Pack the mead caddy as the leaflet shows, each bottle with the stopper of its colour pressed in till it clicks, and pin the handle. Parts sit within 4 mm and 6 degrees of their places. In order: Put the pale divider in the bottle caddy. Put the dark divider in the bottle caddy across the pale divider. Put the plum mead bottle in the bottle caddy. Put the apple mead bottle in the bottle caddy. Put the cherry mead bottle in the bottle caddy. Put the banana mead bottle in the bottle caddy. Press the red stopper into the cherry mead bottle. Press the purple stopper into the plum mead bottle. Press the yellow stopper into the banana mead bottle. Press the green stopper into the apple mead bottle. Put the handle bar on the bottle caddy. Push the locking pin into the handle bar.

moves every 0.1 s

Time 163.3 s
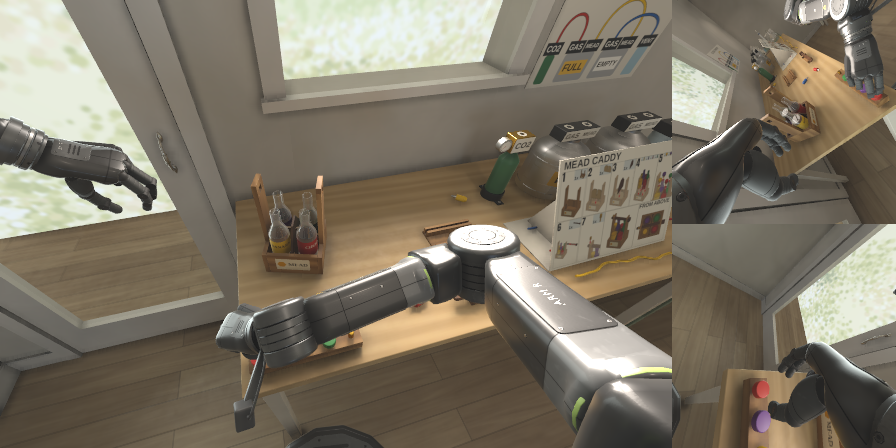C546 R461640301506598517404501528044t515517624i523576625m506576625r490540566l479539560e556588314 L409586345498598520405504470034t515478624i524429625m506429625r490460566l479461560e369555258 E495546

R500511500
hold
hold
hold
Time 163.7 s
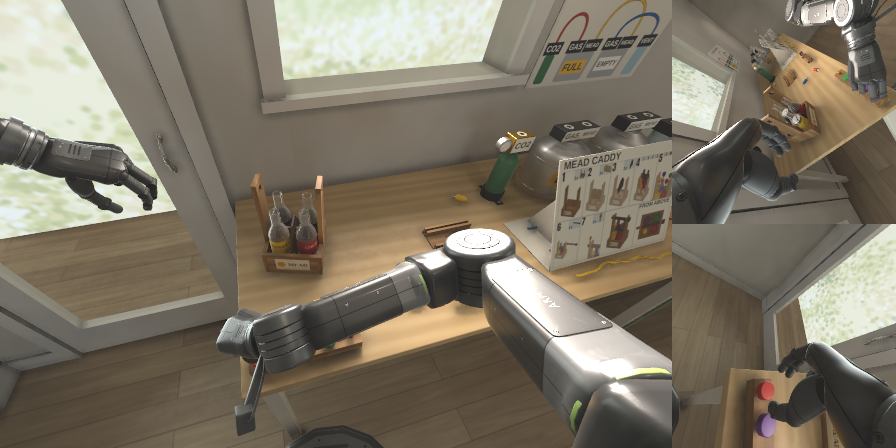C546 R460643301505598517404500528044t515517624i523576625m506576625r490540566l479539560e556589313 L409586345498598520405504470034t515478624i524429625m506429625r490460566l479461560e368555258 E495546

hold
hold
hold
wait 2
R502499499
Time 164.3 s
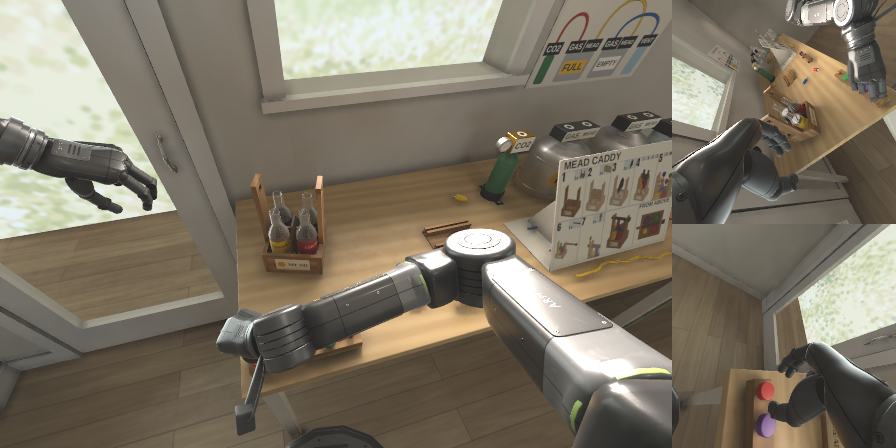C546 R460643301505598517404500528044t515517624i523576625m506576625r490540566l479539560e556589313 L409586345498598520405504470034t515478624i524429625m506429625r490460566l479461560e368555258 E495546

R503499500
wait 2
R501499499
hold
R501501499
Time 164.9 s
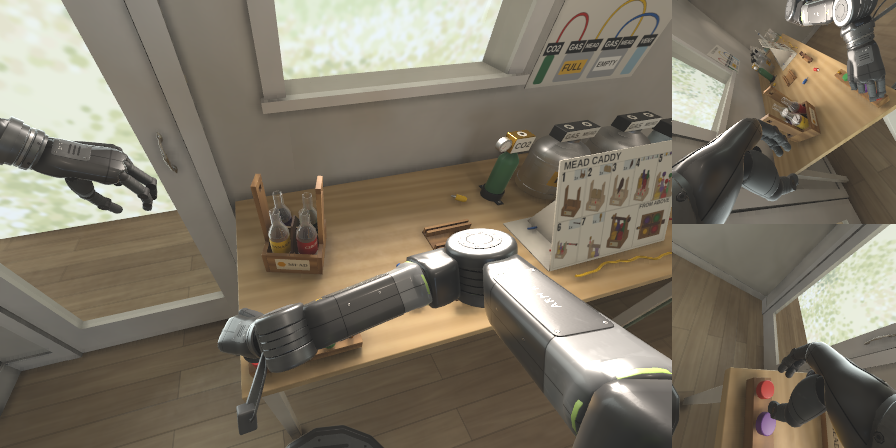C546 R461643301505598517404500528044t515517624i523576625m506576625r490540566l479539560e556589313 L409586345498598520405504470034t515478624i524429625m506429625r490460566l479461560e368555258 E495546

R501511500
R501521501499500501500t500502500i500497500m500498500
R502523501t500506499m500497499r500500499
R502519500t500502500i500498500m500498500
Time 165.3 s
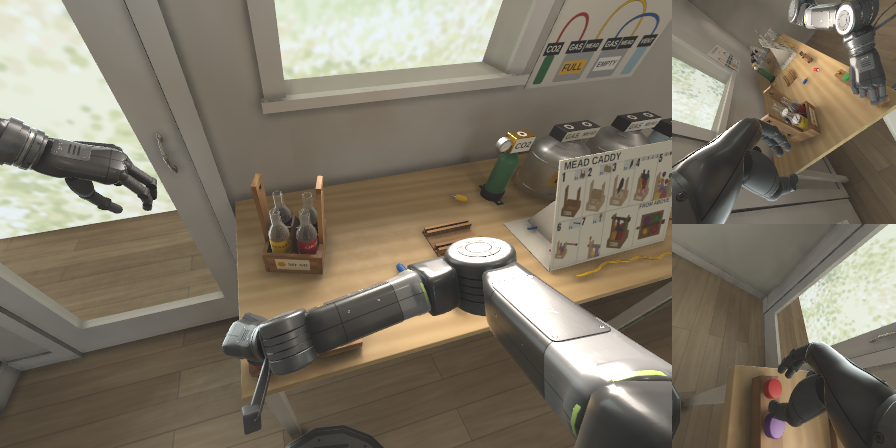C546 R461650302505599516404500528040t515520624i523574625m506574625r490540566l479539560e557593312 L409586345498598520405504470034t515478624i524429625m506429625r490460566l479461560e368555258 E495546

R501511499t500507499i500497499m500497499l500500499
Rt500499500i501500500m500500501l499500500
Ri500501500l500500501
Rt500500501i500499501m500499501r500500501l500500501
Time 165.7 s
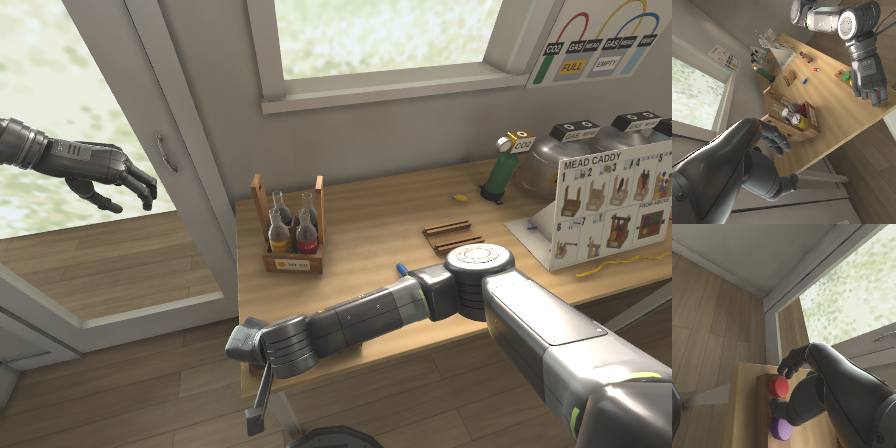C546 R461653302505599516404500528037t515522624i524573625m506574625r490540566l478539560e557595311 L409586345498598520405504470034t515478624i524429625m506429625r490460566l479461560e368555258 E495546

Rt500506500i500492500m500495500
Rt500504500i500493500m500494500
Rt500505500i500494500m500494500
Rt500504500i500495500m500494500
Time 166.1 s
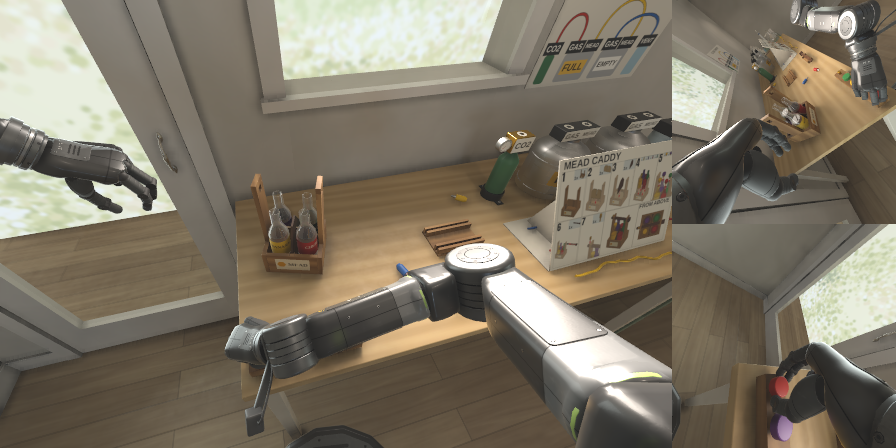C546 R461653302504599516404500528026t515526624i524567626m506567626r490540566l479539560e558595311 L409586345498598520405504470034t515478624i524429625m506429625r490460566l479461560e368555258 E495546

Rt500501500
Rt501511497i499493498m500495498r500500498l500500499
Rt502522493i498488496m500490495r500500497l501500497
Rt503527490i498486495m499488494r500500497
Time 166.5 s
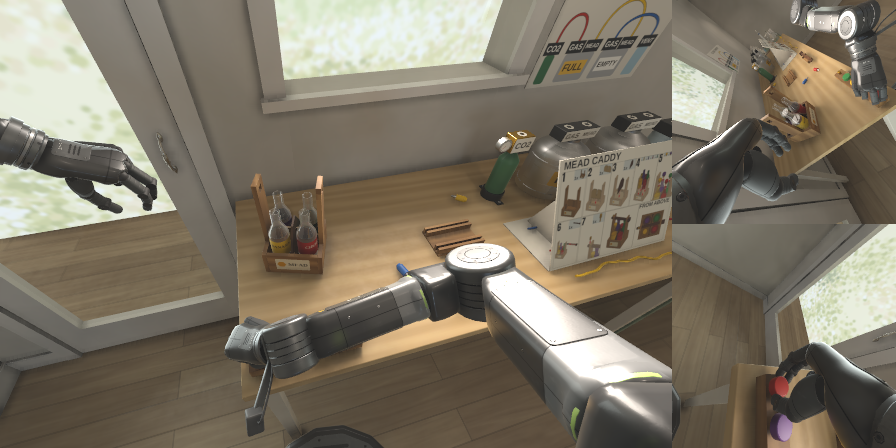C546 R461653302504599516404499528023t515527624i524566626m506565625r490540565l479539559e558595311 L409586345498598520405504470034t515478624i524429625m506429625r490460566l479461560e368555258 E495546

Rt502525492r500500497l501501497
Rt502526491i498485495m499487495r500500497l501500497
Rr500500497l501500498
Rt502525491m500488495r500500497l500500498
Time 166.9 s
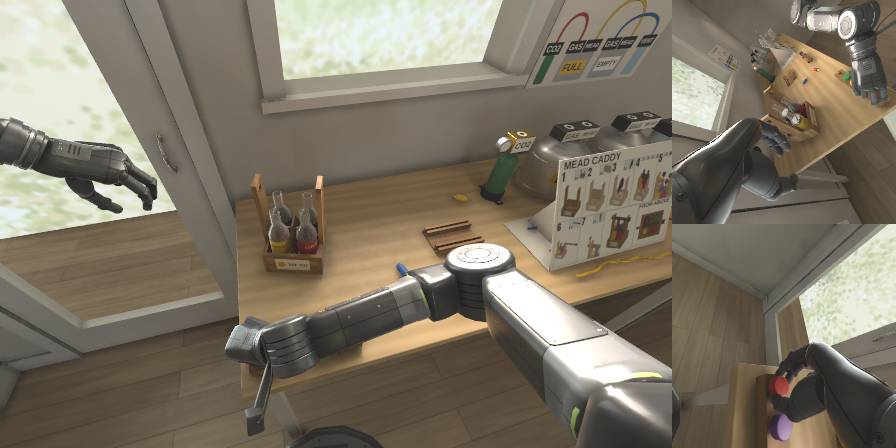C546 R461653302504599516404499528022t515528624i524565625m505564625r491540561l480539555e558595311 L409586345498598520405504470034t515478624i524429625m506429625r490460566l479461560e368555258 E495546

Rt502523492i498486496m500489495r500500497l500500498
R501492499t502521494i498488497m500490496l500500498
R501478499t502520494r500501498l500501498
R503465506t502519494m500491496e500478511
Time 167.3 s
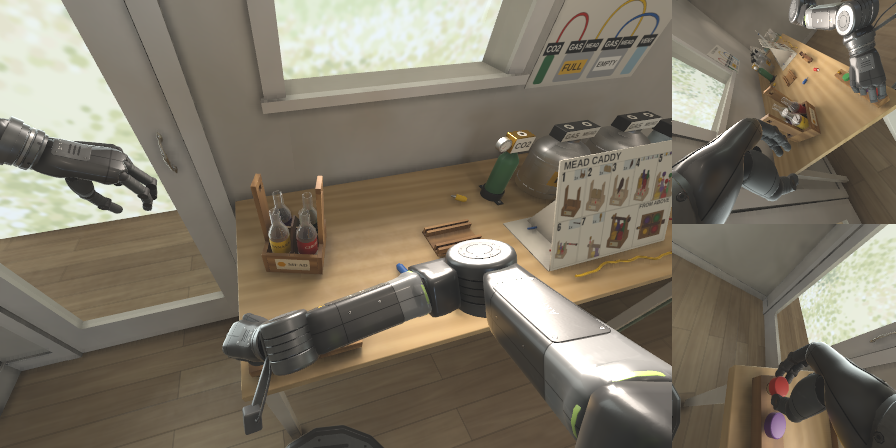C546 R461647302504599516404499528022t515528624i524565626m506564625r491540558l479540552e558593311 L409586345498598520405504470034t515478624i524429625m506429625r490460566l479461560e368555258 E495546

R507461518500501499500t502517495i498490497m500492497r499501499
R510462530500502500500t502515496i498491497m500493497r499501499l500501499
R512464537500503500500
R514464541500503500500t501515496r500502499l500501499
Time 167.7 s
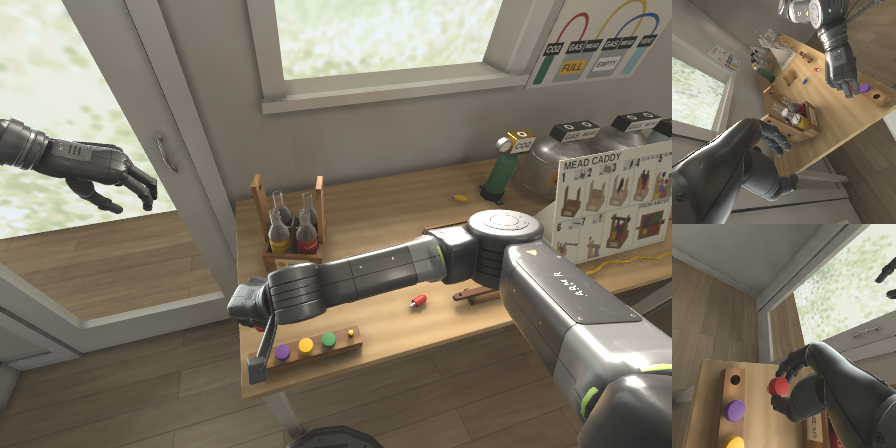C546 R465633315505599516405500531022t515527624i524565625m506564625r490541557l478541551e562582316 L409586345498598520405504470034t515478624i524429625m506429625r490460566l479461560e368555258 E495546

R514465542500503500500t501516496
R514465542500503500500t501518495
R514464542500503500500m500493497e512472505
R513464541500503500500e510470505
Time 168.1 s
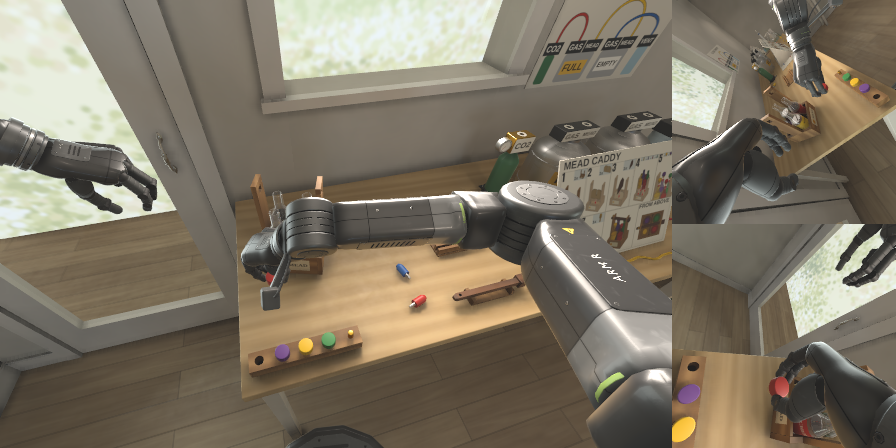C546 R470619332506599516406500535022t514527624i524565625m506564625r490543556l478542551e569571319 L409586344498598520405504470034t515478624i524429625m506429625r490460566l479461560e368555258 E495546

R513465541501503500500i499490497
R514466541501503500500
R514465541500503500500t502519494m500492497
R514464541500503500500
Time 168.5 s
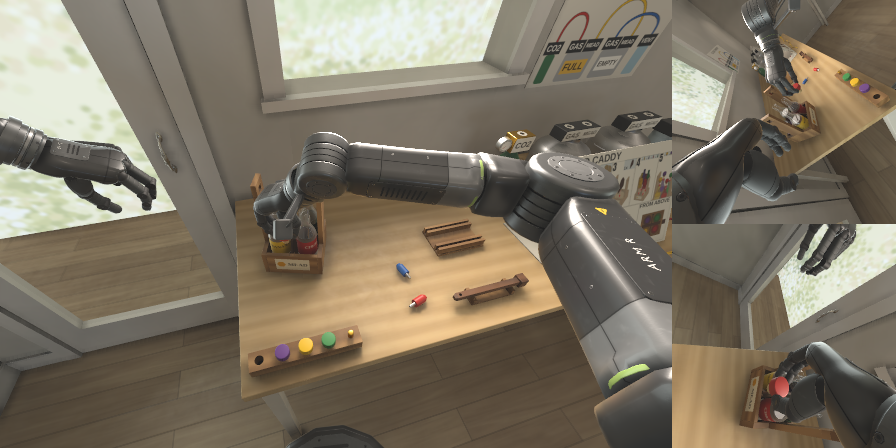C546 R475606347507599516408500539022t514527624i524565625m506564625r490543556l478542551e572561320 L409586344498598520405504470034t515478624i524429625m506429625r490460566l479461560e368555258 E495546

R514464541500503500500
R514468542500503500500
R514473543501503500500
R512491536501503500500t503519494i498490497
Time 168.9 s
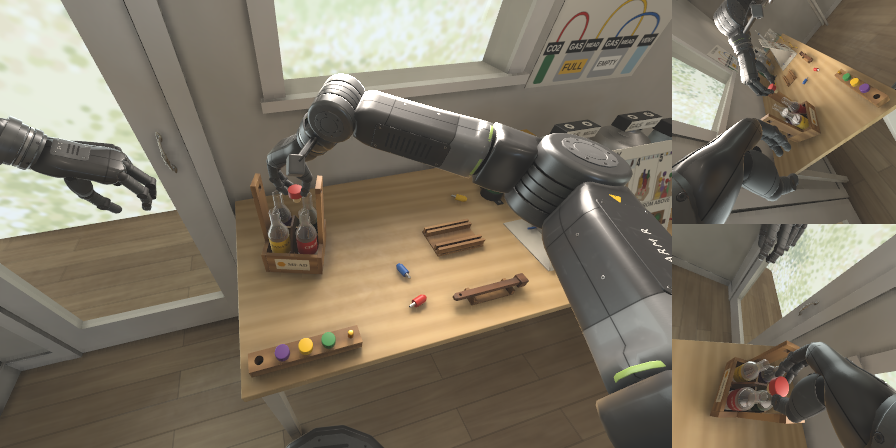C546 R480592367507599516410500543022t514527624i525565625m506564625r490543556l478542551e571555320 L409586344498598520405504470034t515478624i524429625m506429625r490460566l479461560e368555258 E495546

R509517522e498506500
R504533508
R502529501
R501517499
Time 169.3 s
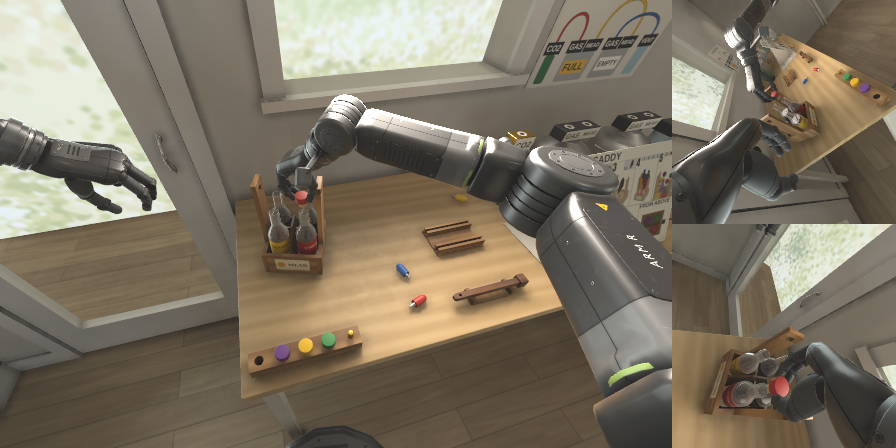C546 R482603371508599515410500544022t515527624i524565625m506564625r490543556l478542551e571559320 L409586344498598520405504470034t515478624i524429625m506429625r490460566l479461560e368555257 E495546

hold
hold
R502499499
hold
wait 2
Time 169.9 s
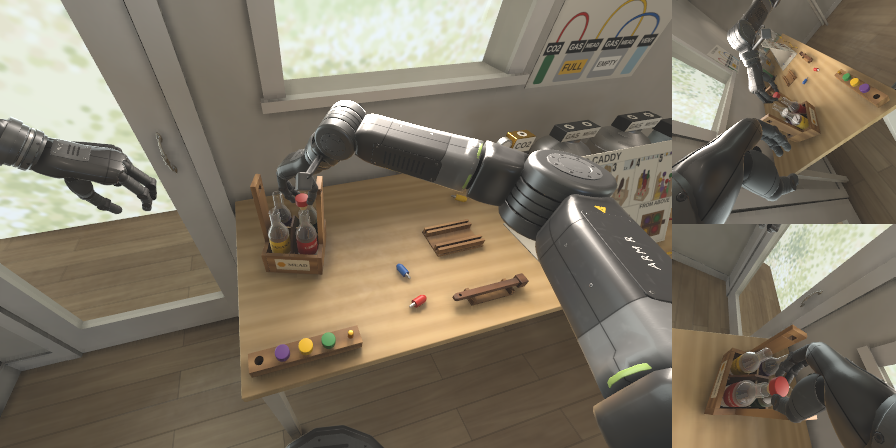C546 R482605371508598516410500544022t515527624i524565625m506564625r490543556l478542551e571560320 L409586344498598520405504470034t515478624i524429625m506429625r490460566l479461560e368555258 E495546

hold
R502503498498500501500
R502508497497501501500
R502510498
R501508499499500500500
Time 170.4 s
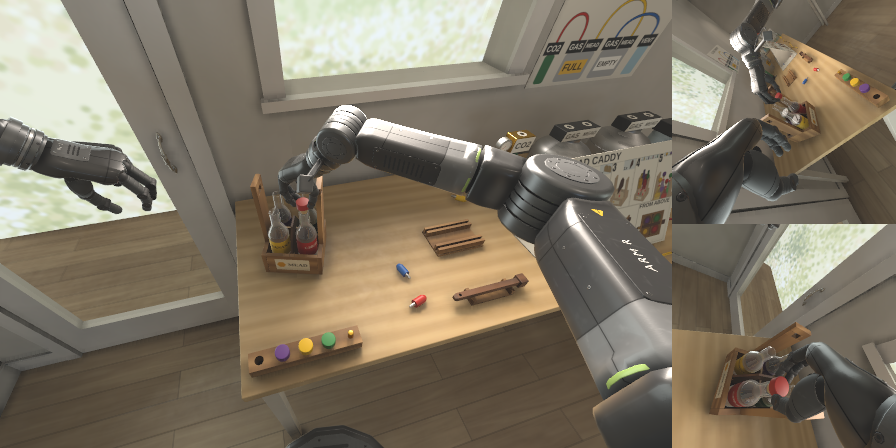C546 R482607370507599513411501545022t515527624i524565625m506564625r490543556l478542551e571562320 L409586344498598520405504470034t515478624i524429625m506429625r490460566l479461560e368555258 E495546

R501505499
hold
hold
hold
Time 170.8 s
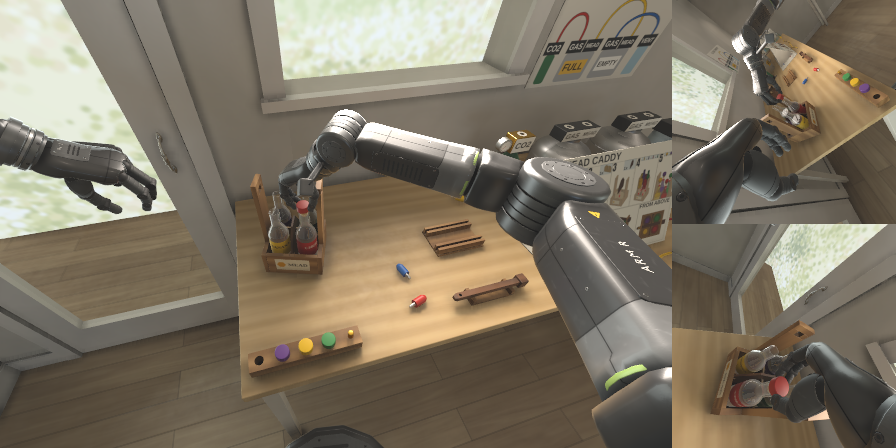C546 R482609370507599512410501544022t515527624i524565625m506564625r490543556l478542551e571563320 L409586344498598520405504470034t515478624i524429625m506429625r490460566l479461560e368555258 E495546

R502504499
R501510499
R501514499
R501512499
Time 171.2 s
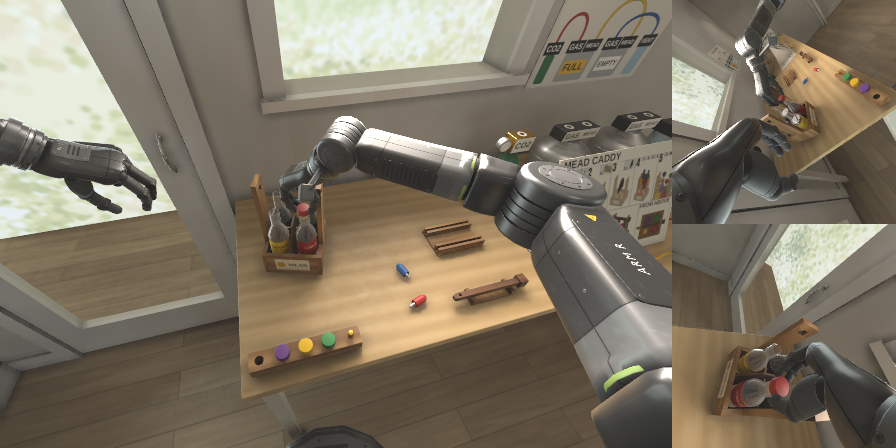C546 R482612370507599512410501544022t515527624i524565625m506564625r490543556l478542551e571564319 L409586344498598520405504470034t515478624i524429625m506429625r490460566l479461560e368555258 E495546

R502512499t503521493i498489496
Rt503525492i498488496m500491497
R502510499t504528490i498486496m500489496
Rt505531488i497484495m500488495
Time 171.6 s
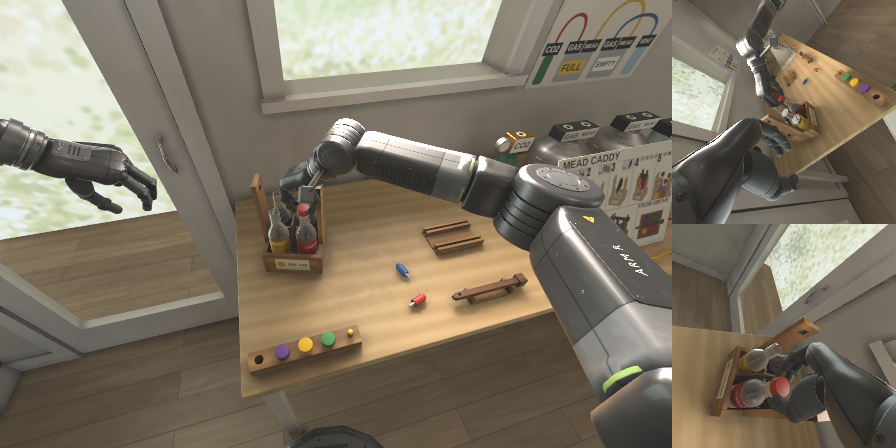C546 R482612371506599513410500544022t514527624i524564625m506564624r490543556l478542551e570565320 L409586345498598521405504470034t515478624i524429625m506429625r490460566l479461560e368555259 E495546

Rt505532488m500487495
R502507499t504530489m500486494
R502502499t504529490i498485496m500487495
R502499499t502515496i499492498m500493498
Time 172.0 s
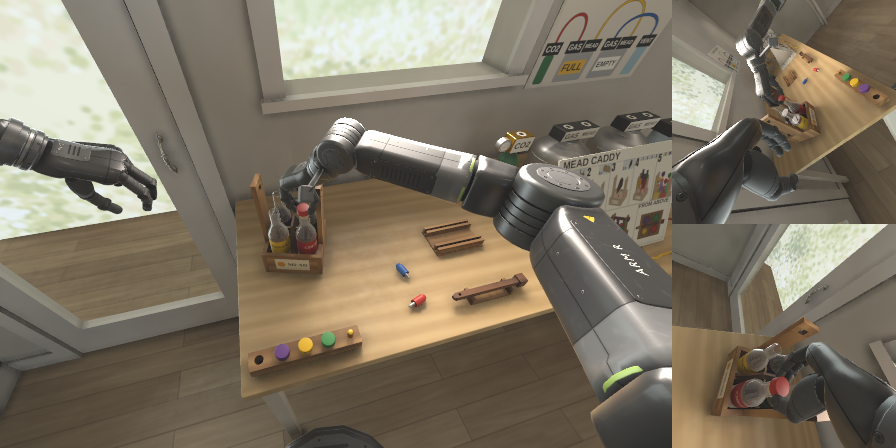C546 R482612371507599513410500544022t514527624i523564625m506564624r490543556l478542551e570565320 L409586345498598521405504470034t515478624i524429625m506429625r490460566l479461560e368555258 E495546

Rt500501500i500500499m499500500
Rt500499500i500501500m500501500
Rt500499500i500502500m500502500
Rt500499499i500502500m500502499
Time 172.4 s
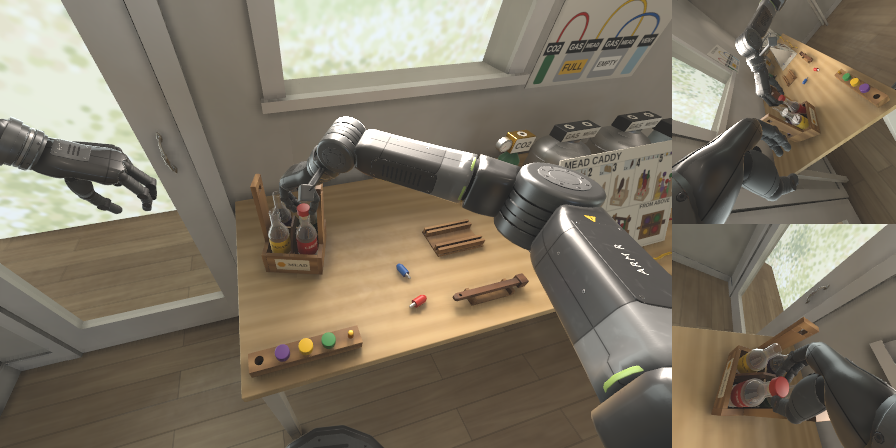C546 R482612370507599512410501544026t515525624i524566625m506566625r490543556l478542551e571565319 L409586344498598520405504470034t515478624i524429625m506429625r490460566l479461560e368555258 E495546

Rt500498500i499502500m500503500
Rt500496500i499505500m500506500r500500503l500499503
Rr500499504
Ri500503500r500498507l501498506
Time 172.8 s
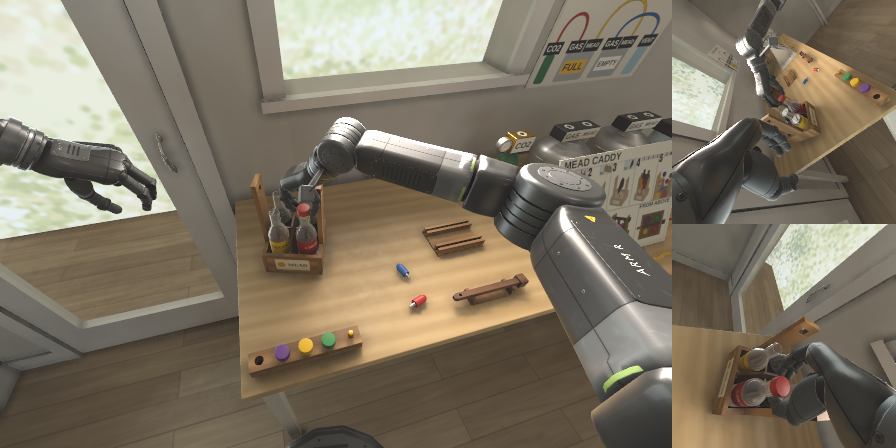C546 R482612370507599512410501544034t514522624i523571625m506571625r490542559l478541553e571565319 L409586344498598520405504470034t515478624i524429625m506429625r490460566l479461560e368555258 E495546

hold
R501492499r500501503l500500503 L509503491500501500500
R501480498r500500502l500500502 L521511477499503500500
R499475487500503501500t501496500i501504500m500504500r500500502l500500502 L531517465498504500500
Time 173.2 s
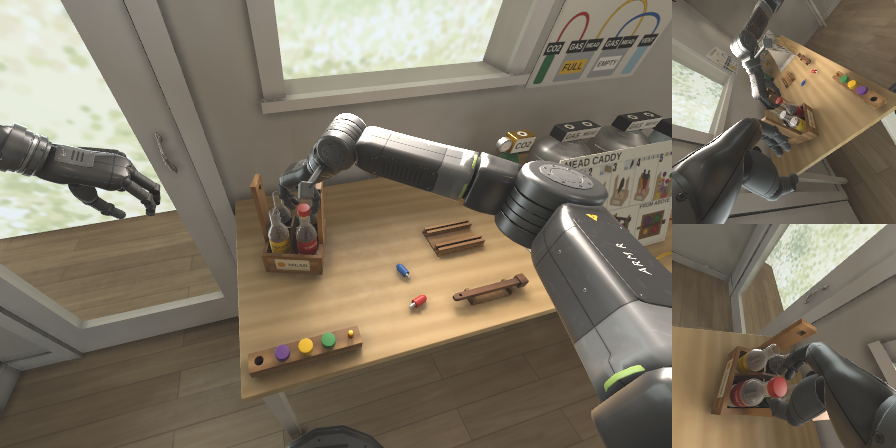C546 R482609370507599512410501544036t514521624i523572625m506572625r490541564l478540558e571563319 L413588340498598520404504472034t515478624i524429625m506429625r490460566l479461560e367556255 E495546

R497482467499509502500e508488500 L535518460498504500500
R495495452498513502500r500499501 L535518461498504499500
R494504446497514502500 L534518463498505499500
R494513448497514503500 L529516469498504499500
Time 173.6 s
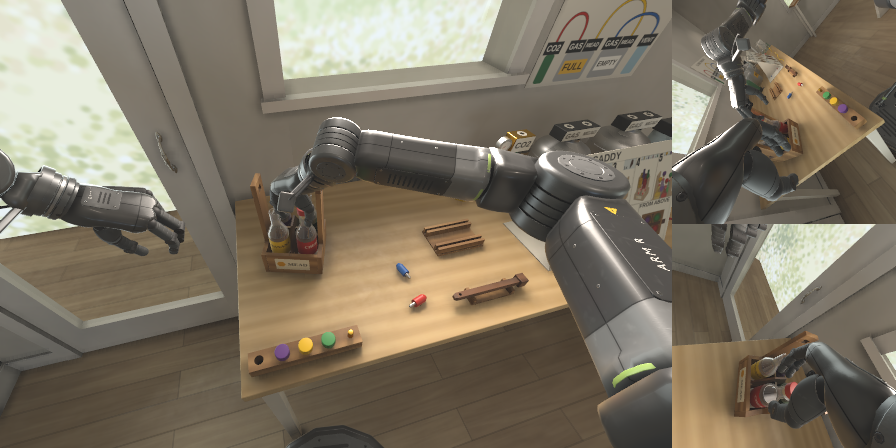C546 R480605354506599509418500557043t515517624i524576625m506576625r490540566l478539559e574561319 L426595325500598518403504478034t515478624i524429625m506429625r490460566l479461560e365557248 E495546

R494522450497514503500 L522512477498503499500
R494527453497513502500 L513506486
R494529454497512502500 L506501494
R494530454498512502500e486523498
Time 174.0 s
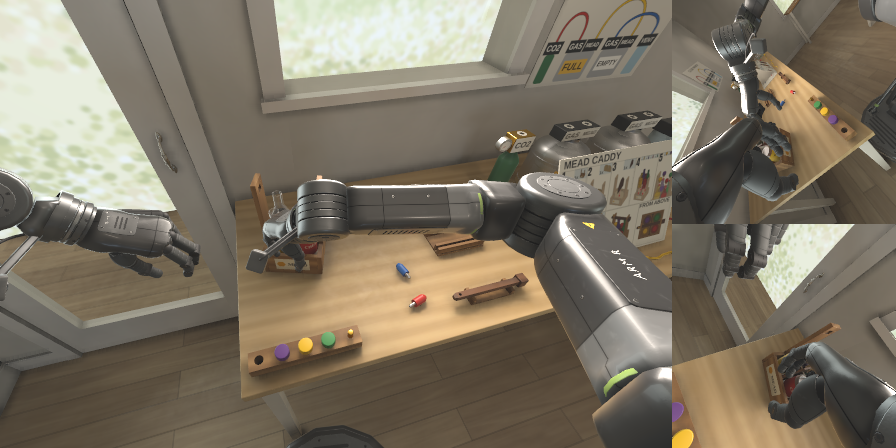C546 R477616335504600505430499572044t515517624i524576625m506576625r490540566l478539559e572569319 L432599319501599516402504480034t515478624i524429625m506429625r490460566l479461560e365557246 E495546

R494530454498512502500e483524497 L501499499
R495531454498512502500e480528495
R495532454498512502500e478532493
R495532458498511502500
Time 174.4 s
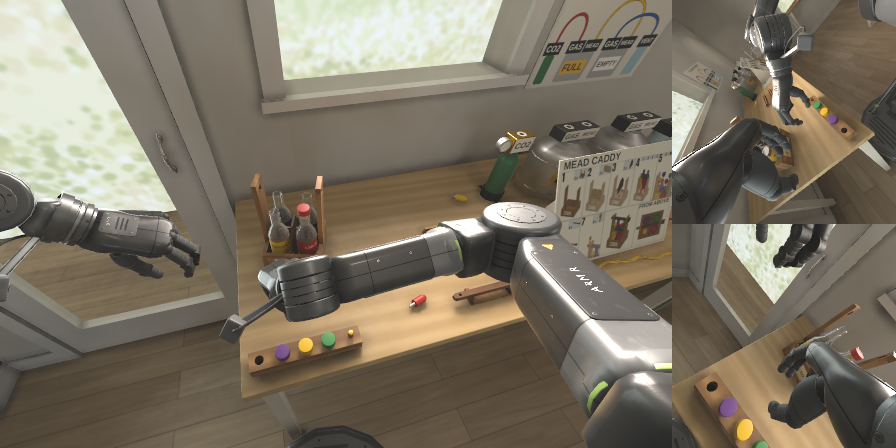C546 R474629316501600502444499583044t515517624i524576625m506576625r490540566l478539559e565580317 L432599319501599516402504480034t515478624i524429625m506429625r490460566l479461560e365558246 E495546

R496532464498510501500
R498529474498507501500
R499524486
R500515495500501500500
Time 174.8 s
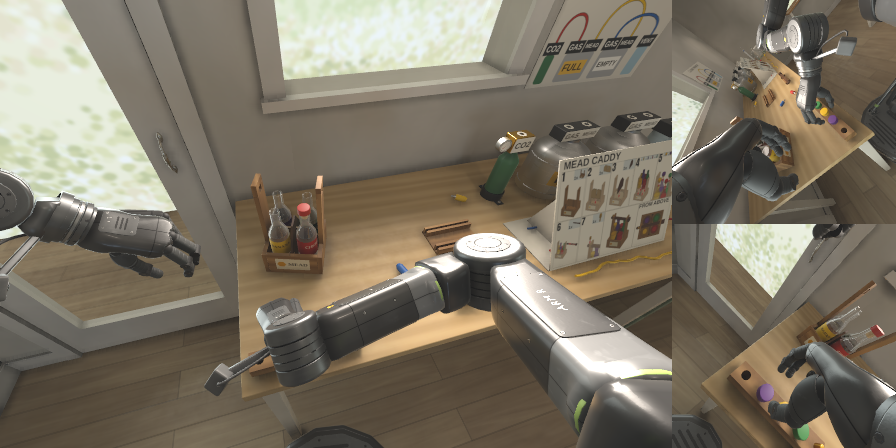C546 R473641305500600500452500588044t515517624i524576625m506576625r490540566l478539559e560591313 L432599319501599516402504480034t515478624i524429625m506429625r490460566l479461560e365557246 E495546

R501507499
hold
hold
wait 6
L502499500
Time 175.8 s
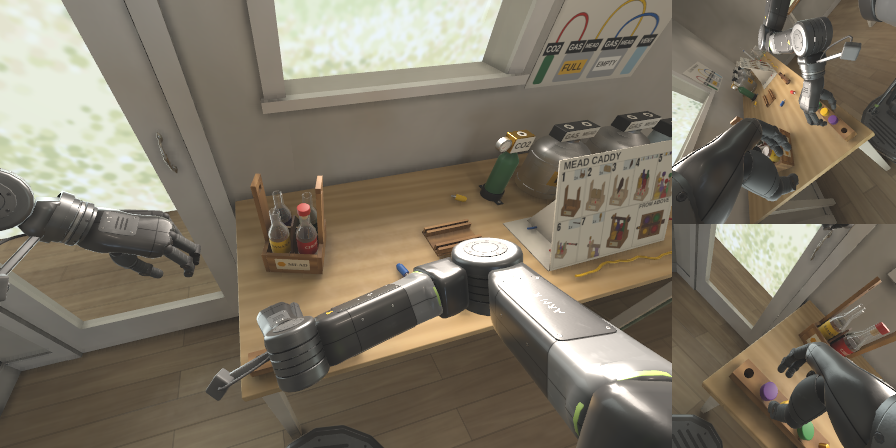C546 R473643305500600500452500588044t515517624i524576625m506576625r490540566l478539559e559592312 L432599319501599516402504480034t515478624i524429625m506429625r490460566l479461560e365557246 E495546

L503499500
hold
hold
hold
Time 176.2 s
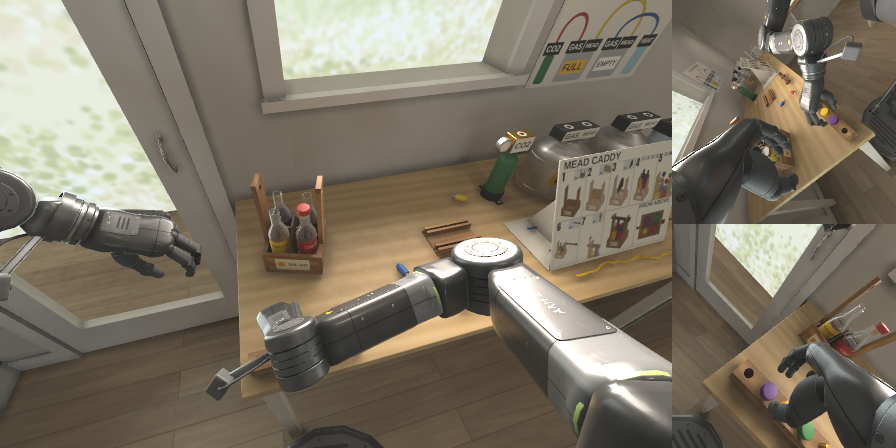C546 R473643305500600500452500588044t515517624i524576625m506576625r490540566l478539559e559592312 L433599319501599516402504480034t515478624i524429625m506429625r490460566l479461560e365558246 E495546

R501511500e500502499
R502522500t500502500i500498500m500498500e501507496
R502526500t500504500i499498500m500499500e502510494
R502520500t501513498i499494499m500495499r500500498l500500498e501509495
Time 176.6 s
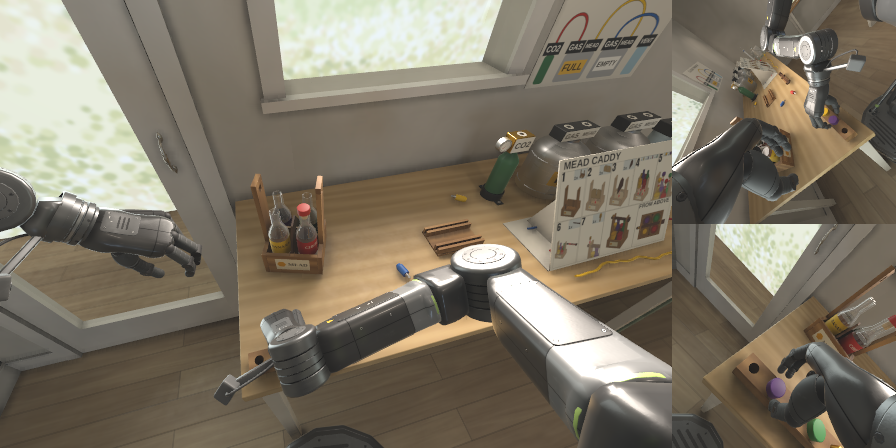C546 R473651305500600500452500588039t515520624i524574625m506575625r490540566l478539559e560595311 L433599319501599516402504480034t515478624i524429625m506429625r490460566l479461560e365558246 E495546

R501511500t500502500i500499500m500499500r499500500l501500500
R501504499t499497501m500500501r500500501
Rt499494501l500500501
Rt500501500i500498500m500498500
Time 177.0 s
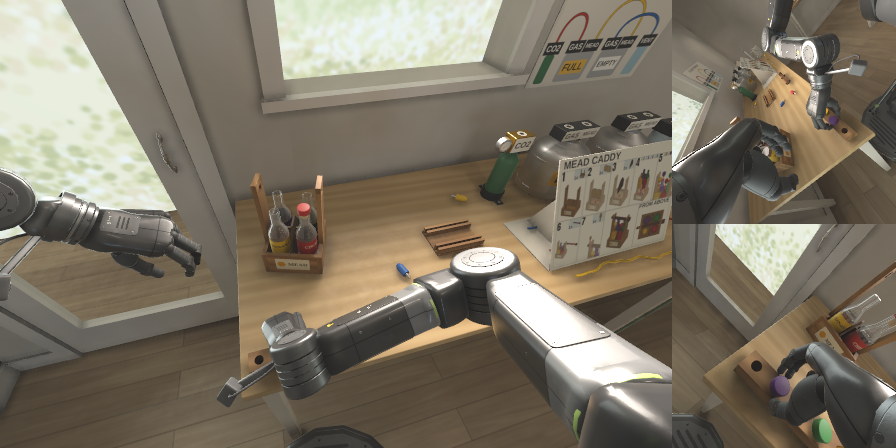C546 R473653305500600500452500588038t515520624i524573625m506574625r490540566l479539559e560596310 L433599319501599516402504480034t515478624i524429625m506429625r490460566l479461560e365558246 E495546

Rt500505500i500492500m500492500
Ri500495500m500490500
Rt500504500i500501500m500495500
Rt500504500i500503500m500496500
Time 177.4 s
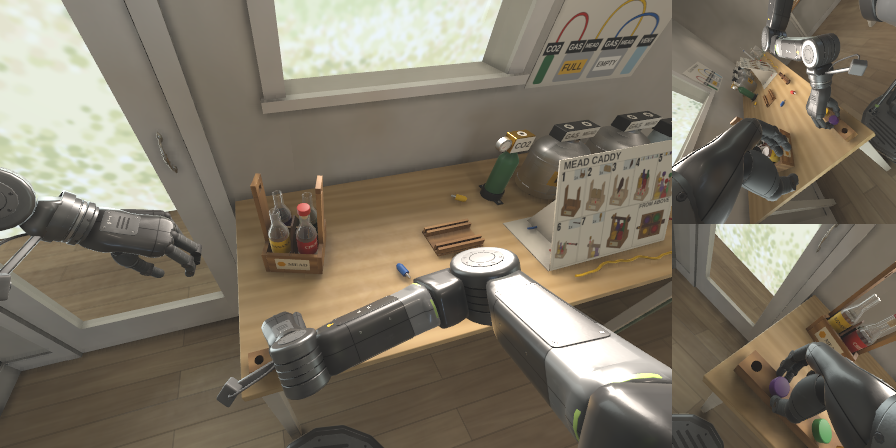C546 R473653305500600500452500588028t515525624i524570625m506566626r490540566l478539559e560596310 L433599319501599516402504480034t515478624i524429625m506429625r490460566l479461560e365558246 E495546

Rt500505499i500496500m500497499
Rt501517495i499488497m500491496r500500497l501500498
Rt502528490i498484496m499486494
Rt503529489i498486496m499484493r500500497l501500497
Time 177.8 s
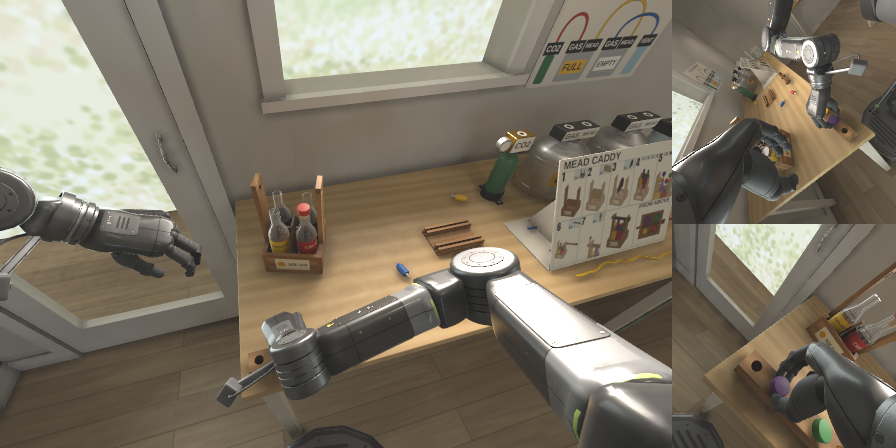C546 R473653305500600500452500588022t515528624i524565625m506565625r490540564l479539557e560596310 L433599319501599516402504480034t515478624i524429625m506429625r490460566l479461560e365558246 E495546

Rt502523493i498489497m500487495r500500497
Rt501520493i499490497m500488495r500500497l500500498
Rr500500497l500500498
Rt501519494i499491498m500489496r500500497l500500498
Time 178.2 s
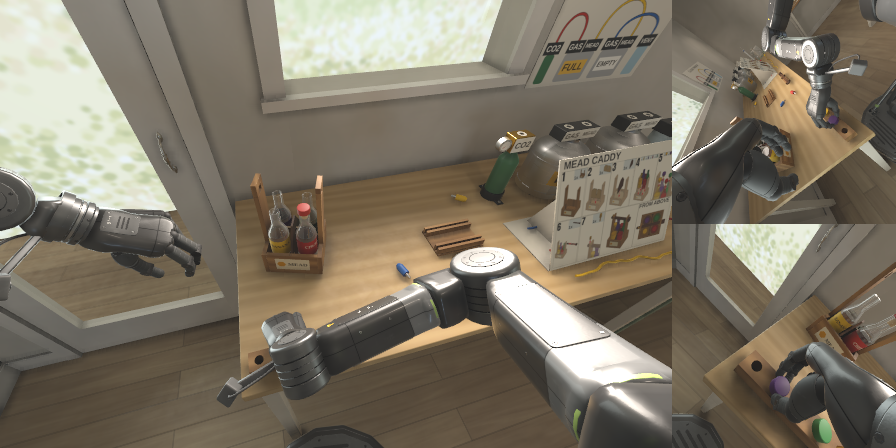C546 R473653305500600500452500588022t515528624i524565625m506565625r490540561l479539555e560596310 L433599319501599516402504480034t515478624i524429625m506429625r490460566l479461560e365558246 E495546

Rt501518495i498492498l500501498
R501491500t501517495m500490496r500501498l500501498
R501476500l500501498
R500464507t501516496r499501498
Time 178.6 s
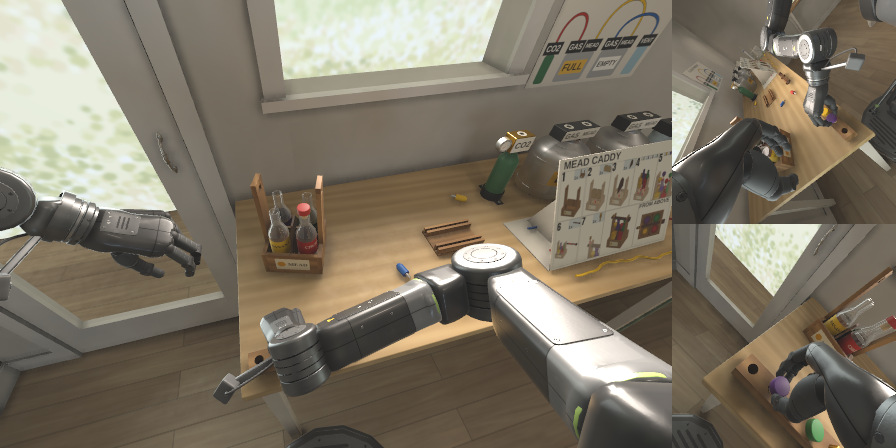C546 R473649305500600500452500588023t515528624i524565625m506565625r491540558l479541552e560595311 L433599319501599516402504480034t515478624i524429625m506429625r490460566l479461560e365558246 E495546

R499459519i499492498l500501499e500475513
R498458530t501517495r500501499l500501499e502470514
R497457537i499493498m500491497r500502499e502470513
R496458540e502472511
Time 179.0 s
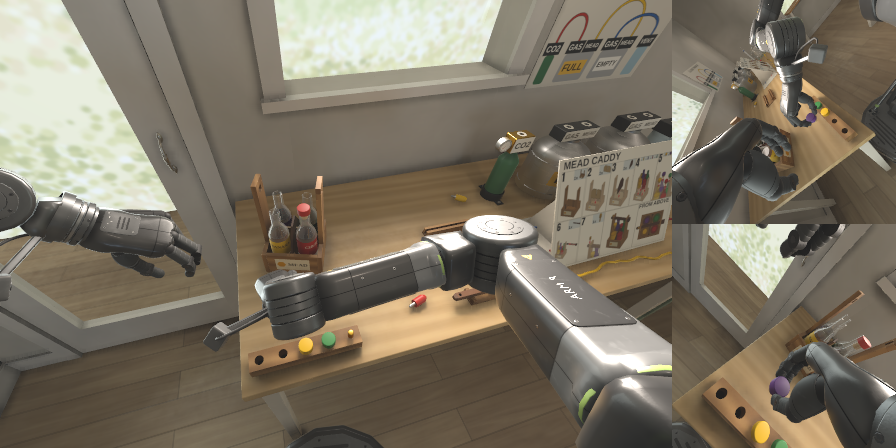C546 R472630318500600500452500588023t515527624i524565625m506565625r490542556l478542551e561584316 L433599319501599516402504480034t515478624i524429625m506429625r490460566l479461560e365557246 E495546

R497459541e502471510
R497458541501501500500
R497459541 L501499499
R496459540
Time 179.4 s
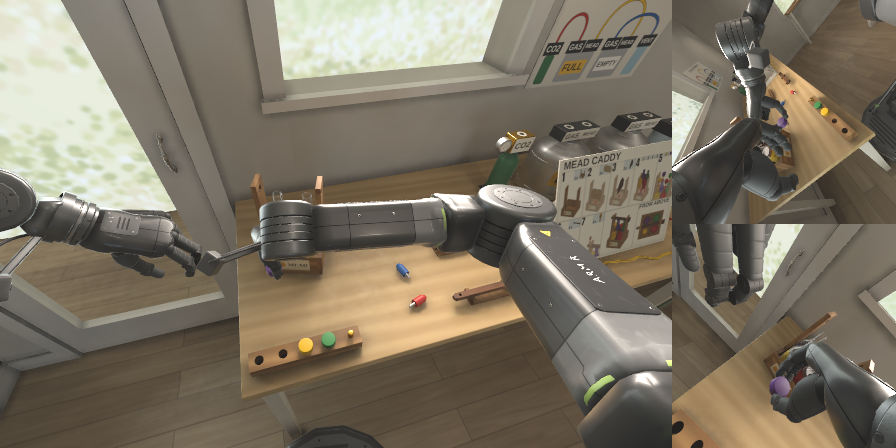C546 R470614335500600500453500588023t515527624i524565625m506565625r490543556l478542551e561573319 L433599319501599516402504480034t515478624i524429625m506429625r490460566l479461560e365558246 E495546

R496458540
R497459540500501501500
R497459540
R497460542e489475503
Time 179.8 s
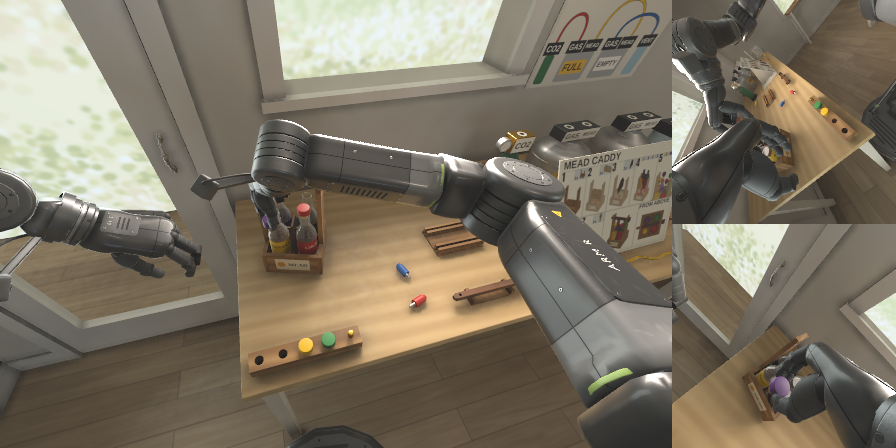C546 R468598352500600499454500589023t515527624i524565625m506565625r490543556l478542551e558563321 L433599319501599516402504480034t515478624i524429625m506429625r490460566l479461560e365558246 E495546

R496463543t501518495i499492498m499490496e486475502
R496470548501501500500t501517495i499493498e480479501
R495481551t501519494i499492497m500489495e477485499
R496493553t501521493i498490497m500488495
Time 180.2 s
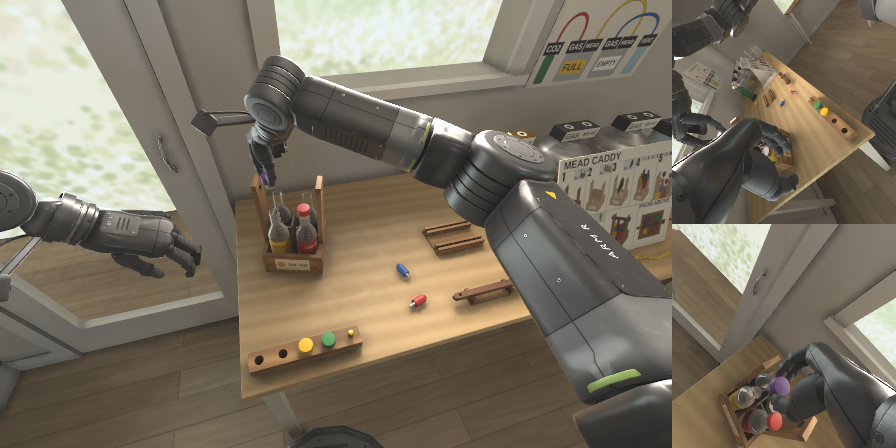C546 R466587372500600499454501589022t515527624i524565625m506565625r490543556l478542551e551555321 L433599319501599516402504480034t515478624i524429625m506429625r490460566l479461560e365558246 E495546

R496505553t502524492i498489497m500487495
R496521542t502526491m499486495e471498496
R498536525i498488496m499486494e484500497
R501538510t502525491
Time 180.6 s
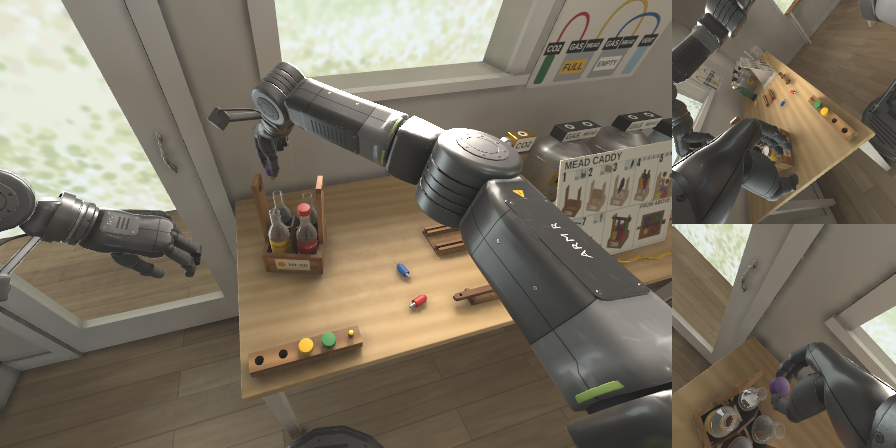C546 R464597387500600499454501589022t515528624i524565625m506564625r490543556l478542551e541553320 L433599319501599516402504480034t515478624i524429625m506429625r490460566l479461560e365557246 E495546

R502531502501501501500t501523492i499489496m500487494
R502518499t501519494i499492498m500489496
Rt500514496i499494499m500492497
R501502499i499495499
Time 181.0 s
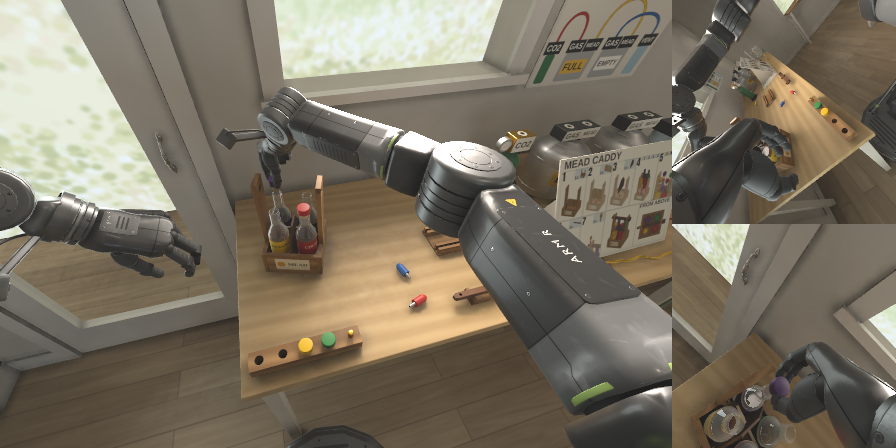C546 R464604387499600500455500589023t515527624i524565625m506565625r490543556l478542551e541557320 L433599319501599516402504480034t515478624i524429625m506429625r490460566l479461560e365557246 E495546

Rt500514496
Rt500513497m500492497
hold
Rt500514496
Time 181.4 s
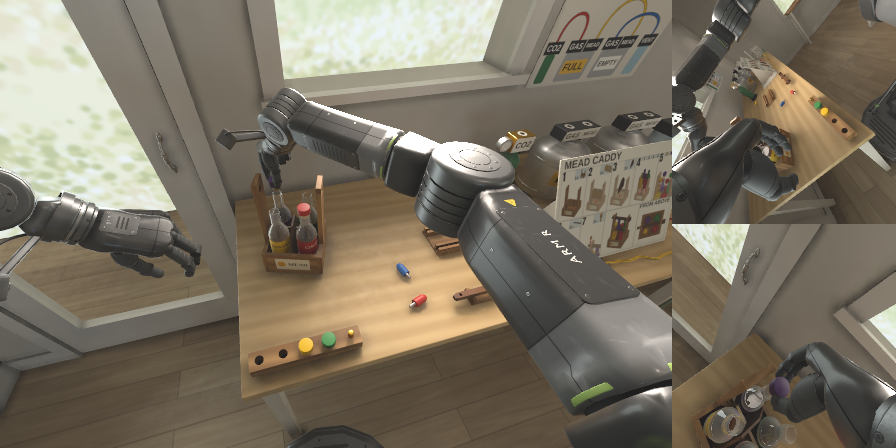C546 R464604387499600500455500589023t515527624i524565625m506565625r490543556l478542551e541557320 L433599319501599516402504480034t515478624i524429625m506429625r490460566l479461560e365557246 E495546

hold
hold
R502504498500501499500t501515496i499494498m500491497
R502509498t501516496
